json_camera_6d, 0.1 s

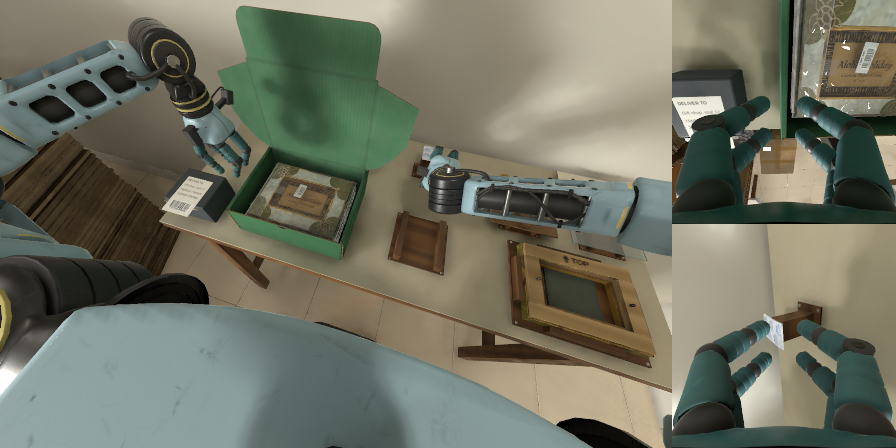R 269 -153 599, 29 -43 86, -21 85 49, 25, tips 19 -21 131, 19 21 131, -19 21 131, -19 -21 131. L -238 -136 513, 6 52 86, 95 24 -21, 25, tips 19 20 131, 19 -21 131, -19 -21 131, -19 20 131. Base. Camera 543, 0 -50 -87
{"right": {"position": [0.269, -0.153, 0.599], "rotation": [0.934, 0.322, -0.158, -0.208, 0.846, 0.491], "gripper": 0.025, "thumb": [0.019, -0.021, 0.131], "index": [0.019, 0.021, 0.131], "middle": [-0.019, 0.021, 0.131], "ring": [-0.019, -0.021, 0.131]}, "left": {"position": [-0.238, -0.136, 0.513], "rotation": [0.315, -0.822, 0.475, 0.948, 0.243, -0.208], "gripper": 0.025, "thumb": [0.019, 0.020, 0.131], "index": [0.019, -0.021, 0.131], "middle": [-0.019, -0.021, 0.131], "ring": [-0.019, 0.020, 0.131]}, "base": [0.000, 0.000, 0.000]}

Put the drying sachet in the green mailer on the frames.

{"right": {"position": [0.277, -0.161, 0.610], "rotation": [0.950, 0.272, -0.156, -0.157, 0.843, 0.514], "gripper": 0.025, "thumb": [0.019, -0.020, 0.132], "index": [0.019, 0.021, 0.131], "middle": [-0.019, 0.021, 0.131], "ring": [-0.019, -0.021, 0.131]}, "left": {"position": [-0.242, -0.136, 0.512], "rotation": [0.315, -0.821, 0.477, 0.948, 0.244, -0.207], "gripper": 0.025, "thumb": [0.019, 0.021, 0.131], "index": [0.019, -0.021, 0.131], "middle": [-0.019, -0.021, 0.131], "ring": [-0.019, 0.021, 0.131]}, "base": [0.000, 0.000, 0.000]}
